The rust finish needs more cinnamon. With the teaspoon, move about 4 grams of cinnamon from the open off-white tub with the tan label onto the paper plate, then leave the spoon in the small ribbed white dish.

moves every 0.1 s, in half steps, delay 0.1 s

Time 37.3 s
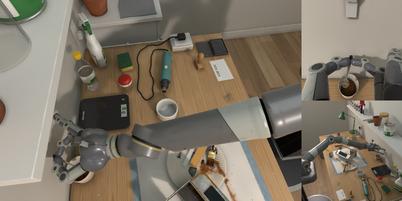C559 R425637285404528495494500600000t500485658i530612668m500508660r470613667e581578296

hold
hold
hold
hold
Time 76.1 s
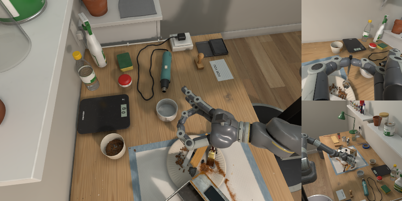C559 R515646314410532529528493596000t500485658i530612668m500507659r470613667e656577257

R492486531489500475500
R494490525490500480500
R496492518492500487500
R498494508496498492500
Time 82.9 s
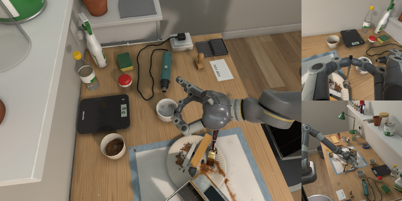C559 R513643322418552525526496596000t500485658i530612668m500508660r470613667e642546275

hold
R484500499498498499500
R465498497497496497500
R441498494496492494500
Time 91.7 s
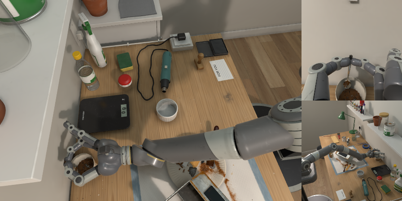C559 R425650286401492489489500599000t500485658i530612668m500508660r470613667e579604293

R494428506502500482500
R492440506502500482500
R496458505502500486500e507452504
R497478503
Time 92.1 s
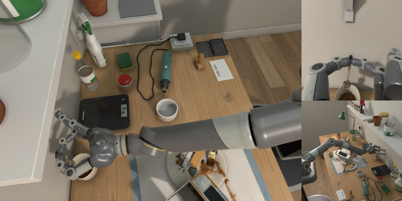C559 R425636288401504489489500599000t500485658i530612668m500508660r470613667e581587293

hold
hold
hold
hold
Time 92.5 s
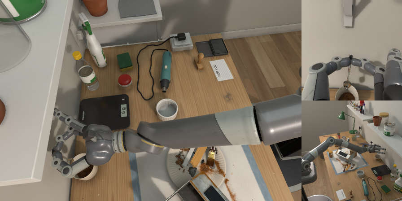C559 R425633288401507489489500599000t500485658i530612668m500508660r470613667e582584294

hold
hold
hold
hold
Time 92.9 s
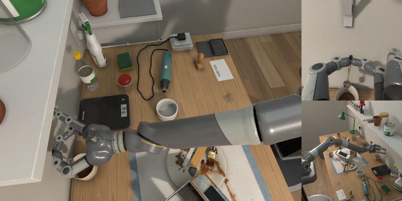C559 R425633288401507489489500599000t500485658i530612668m500508660r470613667e582584294

hold
hold
hold
hold
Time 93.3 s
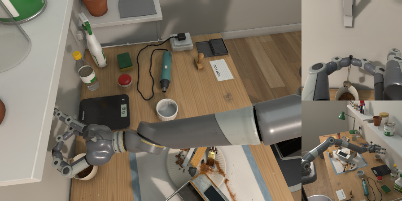C559 R425633288401507489489500599000t500485658i530612668m500508660r470613667e582584294

hold
hold
hold
hold
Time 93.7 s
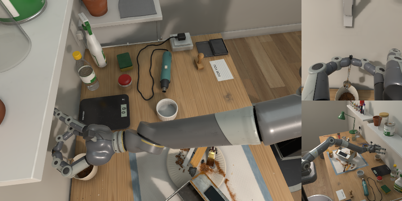C559 R425633288401507489489500599000t500485658i530612668m500508660r470613667e582584294

hold
hold
hold
hold
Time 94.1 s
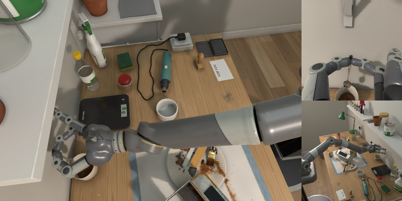C559 R425633288401507489489500599000t500485658i530612668m500508660r470613667e582584294

Rt500503498m500496497
hold
hold
hold
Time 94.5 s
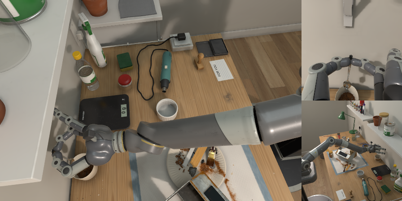C559 R425633288401507489489500599000t500485658i530612668m500508660r470613667e582584294

hold
hold
hold
hold
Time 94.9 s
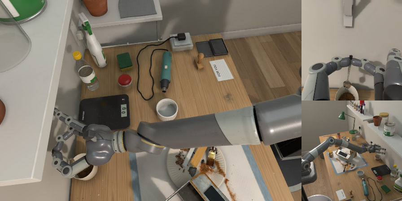C559 R425633288401507489489500599000t500485658i530612668m500508660r470613667e582584294

hold
hold
hold
hold
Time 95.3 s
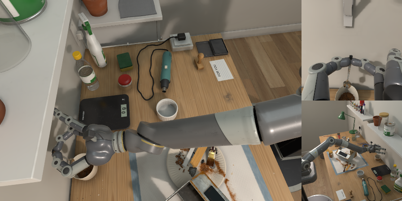C559 R425633288401507489489500599000t500485658i530612668m500508660r470613667e582584294

hold
hold
hold
hold
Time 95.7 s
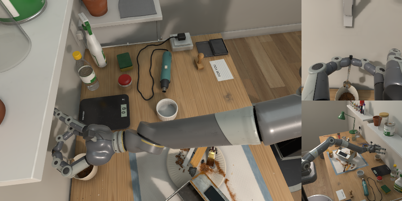C559 R425633288401507489489500599000t500485658i530612668m500508660r470613667e582584294

hold
hold
hold
hold
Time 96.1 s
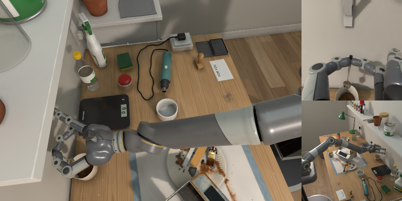C559 R425633288401507489489500599000t500485658i530612668m500508660r470613667e582584294

hold
hold
R504500508500500494500
R510502516500498485500
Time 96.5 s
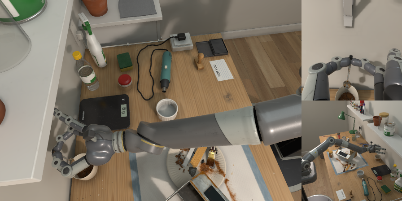C559 R425633288401507489489500599000t500485658i530612668m500508660r470613667e582584294

R517502526501498477500
R521508534503498470500
R523510539503498465500
R525514541503496463500
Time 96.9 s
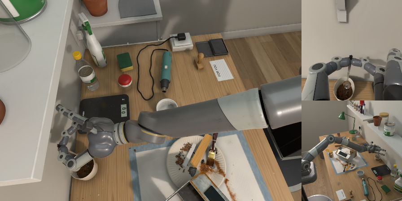C559 R428635293403522489488500599000t500485658i530612668m500508659r470613667e582572299

R527516540504496461500
R531516541504496461500
R540514546505496464500
R551514552505496466500
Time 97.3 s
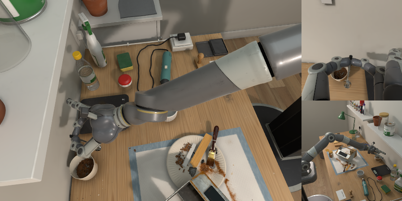C559 R434640302413548488487501599000t500486658i530612668m500508659r470613667e580557318

R561516553505496466500
R565516554506496468500
R566518555505496470500
R566522555505496472500
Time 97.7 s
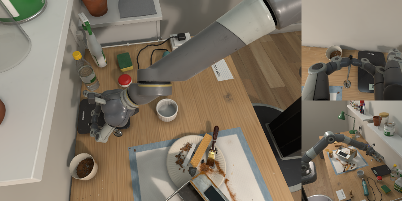C559 R447643314426567489485500599000t500486658i530612668m500508659r470613667e581547338

R570522556504496474500e516476574
R574522557503496478500e522474568
R577518560501496484500e530470558
R582518560501498490500e536466551
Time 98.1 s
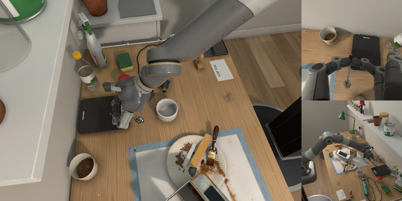C559 R463648327440579490483499599000t500485658i530612668m500508659r470613667e586540353

R578516557500498494500e537468548
R572514550500496494500
R557512539500498494500
R540508527
